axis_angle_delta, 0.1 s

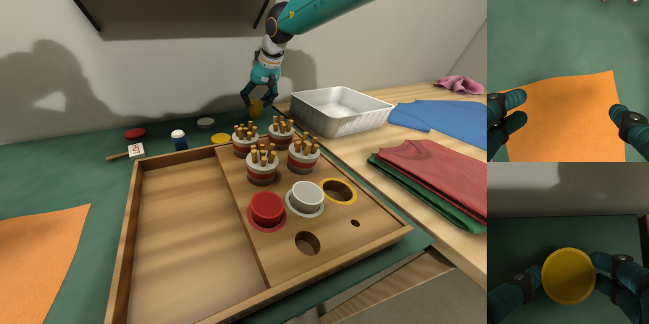R 714 -268 51, 44 2 -90, 3 -100 -1, 41, tips 0 -30 145, 12 28 147, -12 29 147. L 458 271 152, 17 -4 -99, -26 -97 0, 77, tips 0 48 145, 12 -46 146, -12 -46 146. Base. Head -20 40. Camera 188 -29 271, 72 -26 -64, -34 -94 0

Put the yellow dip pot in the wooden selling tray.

right position: -0.2 0.0 0.1; gripper: 2.7; thumb: 0.0 0.7 -0.2; index: 0.0 -0.5 -0.1; middle: 0.0 -0.6 -0.1
left position: 0.0 0.0 0.0; gripper: 7.7; thumb: 0.0 0.0 0.0; middle: 0.0 0.0 0.0
base: 0.0 0.0 0.0
